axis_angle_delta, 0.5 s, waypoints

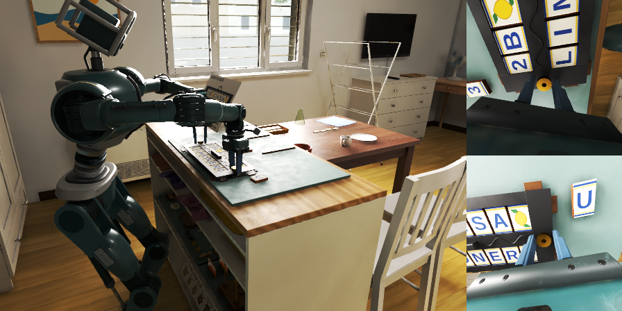R 491 -33 46, 0 0 -100, 51 -86 0, 34. L 348 296 46, 1 0 -100, -100 -3 -1, 34. Base. Camera 425 -1159 522, 5 93 -36, 100 -5 0

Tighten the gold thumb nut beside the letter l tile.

right position: 0.0 0.0 0.0; rotation: 0.00 0.00 1.00 2.9; gripper: 1.5
left position: 0.0 0.0 0.0; rotation: -0.12 0.07 0.99 3.1; gripper: 1.5
base: 0.0 0.0 0.0
